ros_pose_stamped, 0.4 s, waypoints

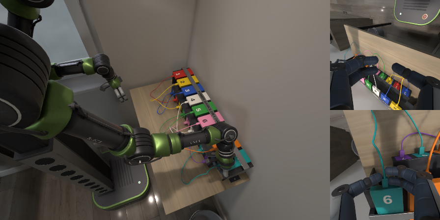R 574 -334 125, 0 0 -100, 7 100 0, 6, tips 0 -14 129, 12 8 130, -12 12 131. L 232 155 199, 24 -53 -81, 0 84 -55, 25, tips 0 22 129, 12 -21 130, -12 -21 131. Base. Camera 254 -455 910, 20 54 -82, 94 -33 1
right_pose: {position: {x: 0.5737, y: -0.3339, z: 0.1254}, orientation: {x: 0.035, y: 0.999, z: -0.001, w: 0.002}}
right_gripper: {position: 0.0064}
right_thumb: {thumb_x: 0.0000, thumb_y: -0.0137, thumb_z: 0.1290}
right_index: {index_x: 0.0115, index_y: 0.0078, index_z: 0.1299}
right_middle: {middle_x: -0.0115, middle_y: 0.0116, middle_z: 0.1308}
left_pose: {position: {x: 0.2316, y: 0.1545, z: 0.1992}, orientation: {x: -0.036, y: 0.951, z: -0.284, w: 0.117}}
left_gripper: {position: 0.0254}
left_thumb: {thumb_x: 0.0000, thumb_y: 0.0217, thumb_z: 0.1294}
left_index: {index_x: 0.0115, index_y: -0.0208, index_z: 0.1303}
left_middle: {middle_x: -0.0115, middle_y: -0.0207, middle_z: 0.1309}
base: {forward: 0.0000, left: 0.0000, turn_left: 0.000}

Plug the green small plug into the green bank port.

right_pose: {position: {x: 0.5762, y: -0.3365, z: 0.1258}, orientation: {x: -0.001, y: 1.000, z: -0.002, w: 0.000}}
right_gripper: {position: 0.0030}
right_thumb: {thumb_x: 0.0000, thumb_y: -0.0121, thumb_z: 0.1278}
right_index: {index_x: 0.0115, index_y: 0.0074, index_z: 0.1296}
right_middle: {middle_x: -0.0115, middle_y: 0.0091, middle_z: 0.1299}
left_pose: {position: {x: 0.2315, y: 0.1544, z: 0.1992}, orientation: {x: -0.035, y: 0.951, z: -0.284, w: 0.118}}
left_thumb: {thumb_x: 0.0000, thumb_y: 0.0220, thumb_z: 0.1293}
left_index: {index_x: 0.0115, index_y: -0.0209, index_z: 0.1302}
left_middle: {middle_x: -0.0115, middle_y: -0.0200, middle_z: 0.1307}
base: {forward: 0.0002, left: 0.0000, turn_left: 0.000}
